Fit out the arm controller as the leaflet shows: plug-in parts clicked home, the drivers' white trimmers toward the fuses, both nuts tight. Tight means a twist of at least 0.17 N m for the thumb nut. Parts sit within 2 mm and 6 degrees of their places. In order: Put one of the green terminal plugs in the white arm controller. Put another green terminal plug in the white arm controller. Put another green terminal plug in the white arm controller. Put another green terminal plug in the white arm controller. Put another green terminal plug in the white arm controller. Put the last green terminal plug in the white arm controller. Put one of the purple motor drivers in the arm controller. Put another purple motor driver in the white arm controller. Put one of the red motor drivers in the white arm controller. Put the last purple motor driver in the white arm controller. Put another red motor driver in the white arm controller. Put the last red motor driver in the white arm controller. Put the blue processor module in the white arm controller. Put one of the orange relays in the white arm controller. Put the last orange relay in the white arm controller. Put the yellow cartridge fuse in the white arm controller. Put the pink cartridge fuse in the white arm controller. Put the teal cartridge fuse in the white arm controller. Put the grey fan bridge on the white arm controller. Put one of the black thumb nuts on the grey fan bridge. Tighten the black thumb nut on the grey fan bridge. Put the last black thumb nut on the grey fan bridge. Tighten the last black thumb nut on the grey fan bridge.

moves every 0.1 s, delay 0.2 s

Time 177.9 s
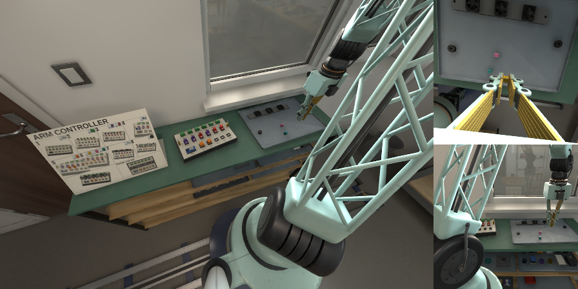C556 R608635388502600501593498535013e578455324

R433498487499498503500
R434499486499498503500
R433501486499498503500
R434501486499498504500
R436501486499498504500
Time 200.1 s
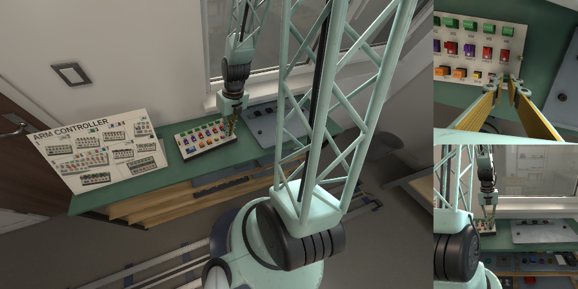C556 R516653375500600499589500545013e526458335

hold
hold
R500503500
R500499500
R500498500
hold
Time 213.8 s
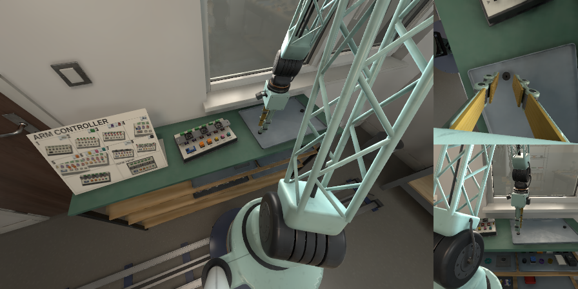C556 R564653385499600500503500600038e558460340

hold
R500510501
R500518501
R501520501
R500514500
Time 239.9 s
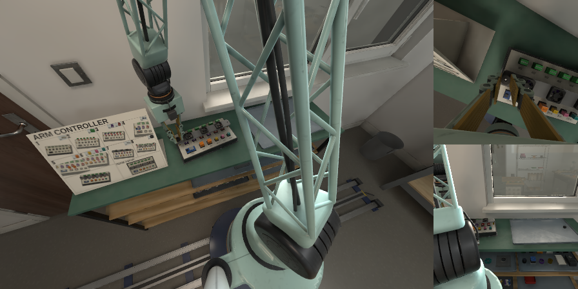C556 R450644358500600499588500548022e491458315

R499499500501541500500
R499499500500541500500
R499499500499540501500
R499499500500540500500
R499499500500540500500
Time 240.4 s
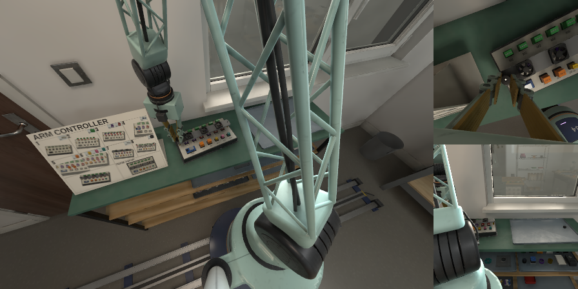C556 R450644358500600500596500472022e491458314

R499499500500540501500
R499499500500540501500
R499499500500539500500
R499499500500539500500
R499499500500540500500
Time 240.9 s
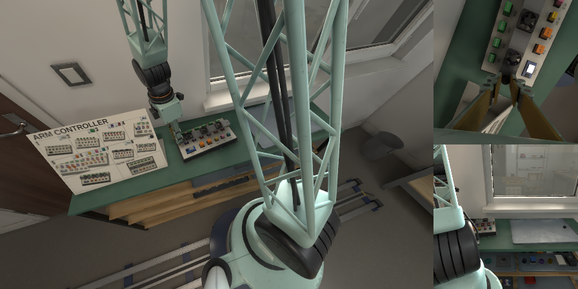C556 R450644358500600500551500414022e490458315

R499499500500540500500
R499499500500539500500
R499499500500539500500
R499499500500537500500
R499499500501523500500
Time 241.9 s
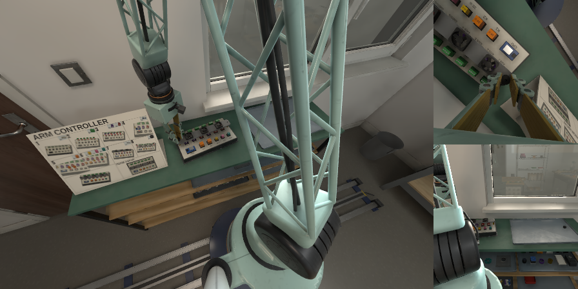C556 R450644358500600500451500413022e490458315

hold
hold
R500500500500500500510
R500500500500500500509
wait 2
R500500500500499500500
R500500500500487500500
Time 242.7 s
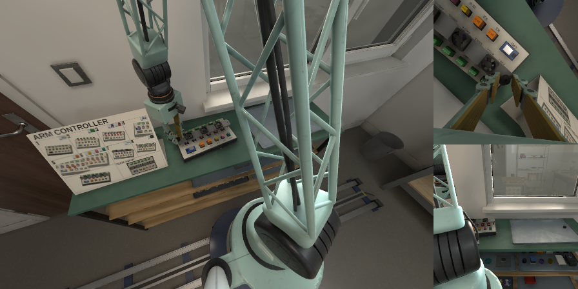C556 R450644358500600500451500413031e491458315

R500500500500471500500
R499500500500463500500
R499500500500461500500
R500500500500461500500
R501500500500461501500
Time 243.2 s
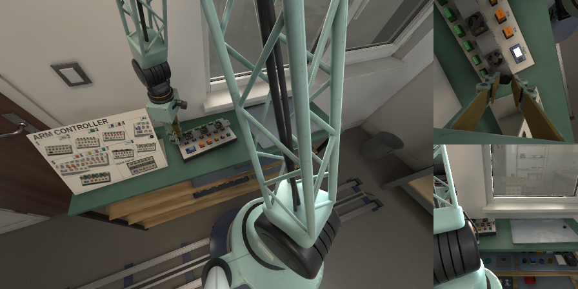C556 R449644358500600500501500400031e490458314

R500500500500461501500
R500500500500461500500
R500500500500461499500
R500500500500461500500
R500500500500461500500
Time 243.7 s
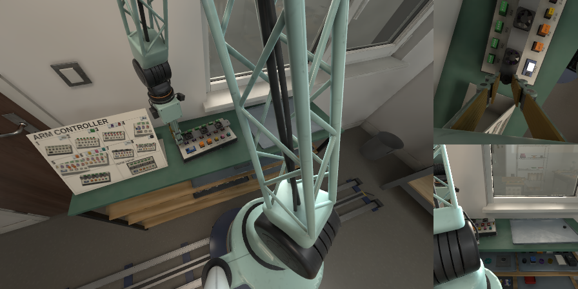C556 R450644358500600500569500428031e490458314

R500500500500461500500
R500500500500461500500
R500500500500460500500
R500500500500460500500
R500500500500459500500
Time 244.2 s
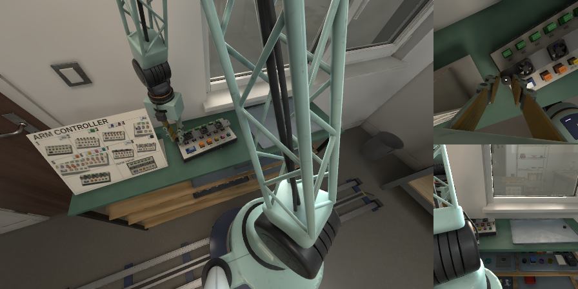C556 R449644358500600500600500496031e491458315

R500500500500459500500
R500500500500459500500
R500500500500460500500
R500500500500460500500
R500500500500460500500
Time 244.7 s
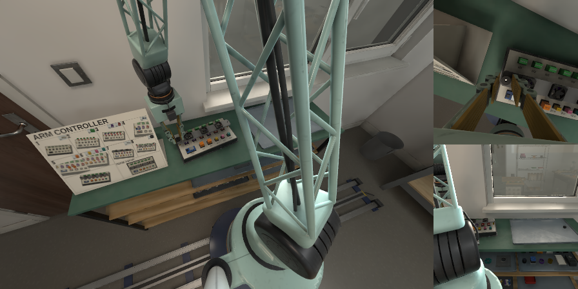C556 R449644358500600500574500568031e491458315

R500500500500460500500
R500500500500459500500
R500500500500460500500
R500500500500460500500
R500500500500460500500
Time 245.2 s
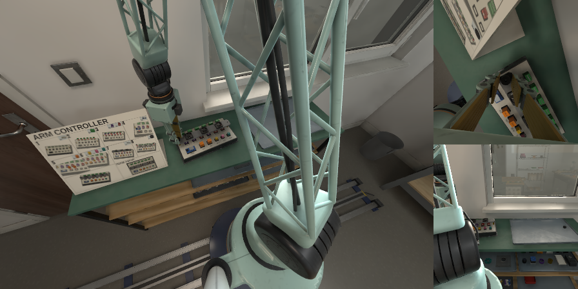C556 R449644358500600500504500600031e490458315

R500500500500460500500
R500500500500461500500
R500500500500461500500
R500500500500461500500
R500500500500461500500
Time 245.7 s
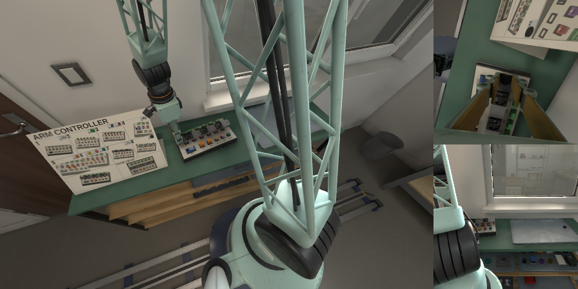C556 R449644358500600500434500575031e490458315

R500500500500461500500
R500500500500461500500
R500500500500461500500
R500500500500461500500
R500500500500462501482
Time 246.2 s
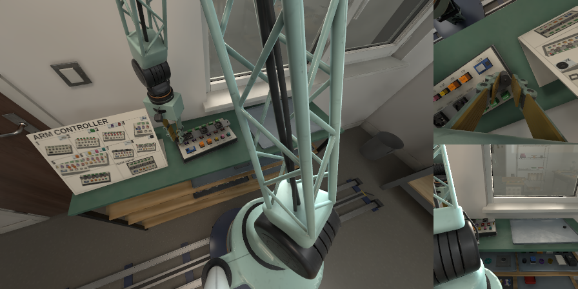C556 R449644358500600500400500510031e490458315

R500500500500475501500
R500500500500491500500
R500500500
hold
hold
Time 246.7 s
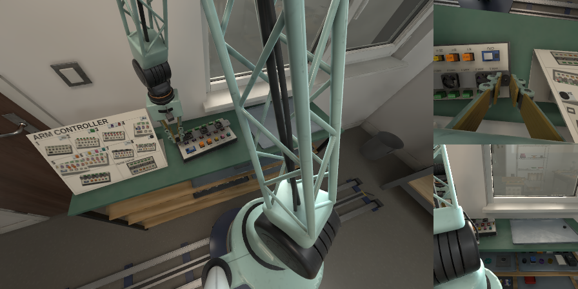C556 R450644358500600500404500472022e491458314

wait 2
R499500500500517500500
R499500500500534500500
R499500500500539500500
R499500500500539500500
R499500500500540500500
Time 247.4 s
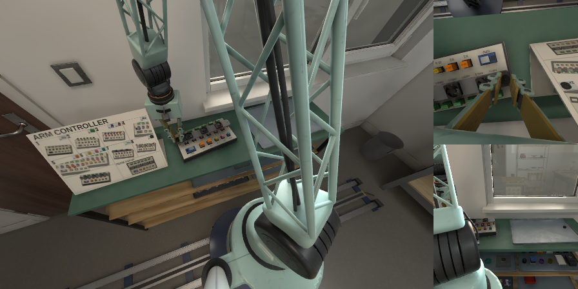C556 R450644358500600500400500504022e490458315

R499500500500540500500
R499500500500540500500
R499500500500540500500
R499499500500540500500
R499499500500540500500
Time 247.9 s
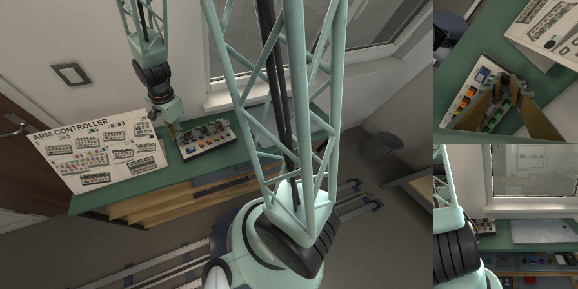C556 R450644358500600500430500571022e490458315

R499499500500540500500
R499499500500540500500
R499499500500540500500
R499499500500540500500
R499499500500541500500
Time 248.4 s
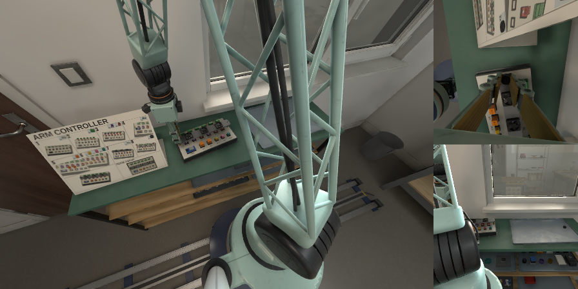C556 R450644358500600500498500600022e490458314

R499499500500541500500
R499499500500542500500
R499499500500542500500
R499499500500541500500
R499499500500541501500
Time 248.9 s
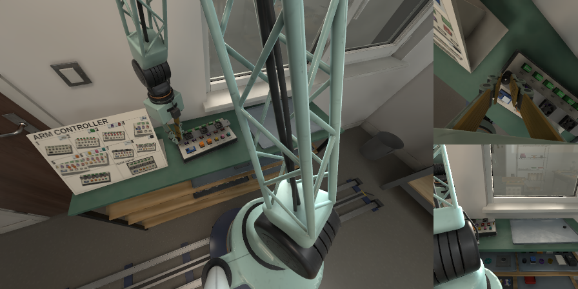C556 R450644358501600500569500572022e490458315

R499499501500542501500
R499499501500542500500
R499499501500541500500
R499499500500540500500
R499499500500540500500
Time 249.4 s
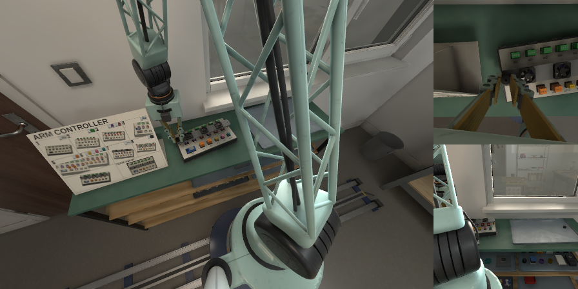C556 R450644358500600500600500502022e490458315

R499499500500539500500
R500499501500539500500
R500499501501540500500
R499499500500540500500
R499499500500539500500
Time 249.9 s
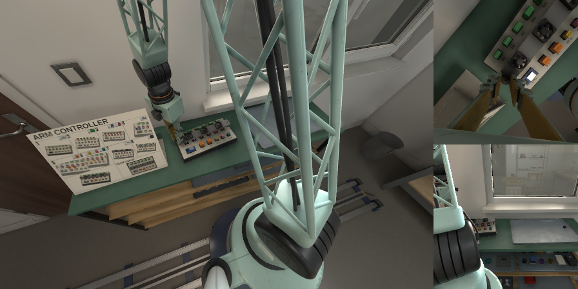C556 R450644358500600500574500433022e490458315

R500499500500539500500
R500499500500540500500
R500499500500539500500
R500499500500538500500
R500499500500539500500
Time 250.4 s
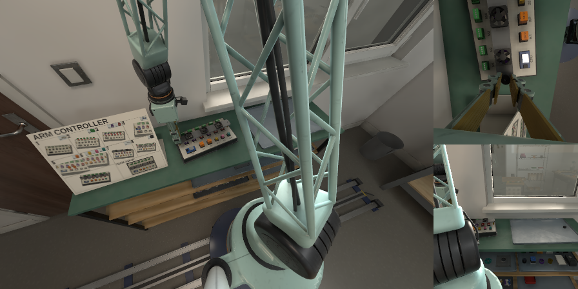C556 R450644358500600500507500400022e490458315

R500499500500537500500
R500499500500522500500
R500499500500507500500
hold
hold
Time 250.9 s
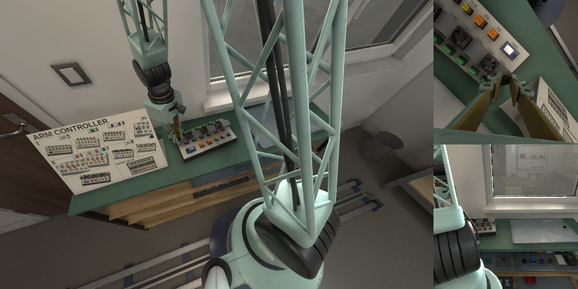C556 R450644358500600500452500412022e490458315

hold
hold
R500498500
hold
hold
R500498500500500500510
R500498500500500500509
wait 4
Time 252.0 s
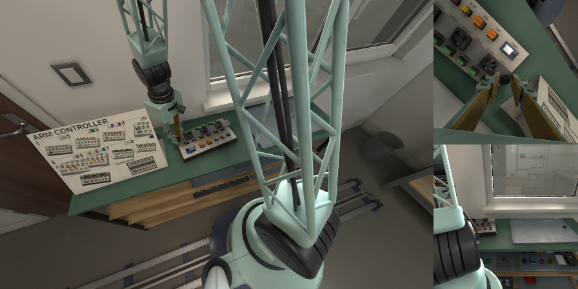C556 R450644358500600500452500412031e491458314

R500500500500491500500
R500500500500475500500
R500501500500464500500
R500501500500461500500
R500500500500460500500
R500500500500460500500
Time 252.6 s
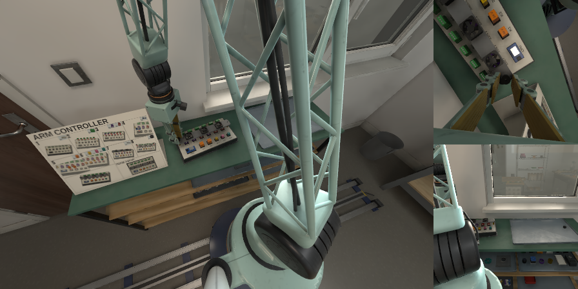C556 R450644358500600500490500400031e490458315

R500500500500460500500
R500500500500460500500
R500500500500460500500
R500500500500460500500
R500500500500459500500
